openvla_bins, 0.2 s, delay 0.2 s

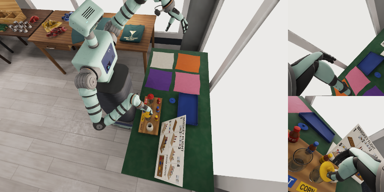R 29 132 1044, 6 52 85, 93 29 -24, 30, tips 13 18 105, 18 60 105, 4 61 105. L 178 -369 730, 6 49 87, -97 -17 16, 81, tips 13 10 103, 18 -89 104, 3 -90 105. Base. Camera 1129, -6 -48 -87

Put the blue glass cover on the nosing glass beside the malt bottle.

151 113 127 131 124 120 107 128 127 128 128 128 128 128 129 128 128 128 128 128 128 128 255 128 128 128 128 128 128 128 128 128 128 128 128
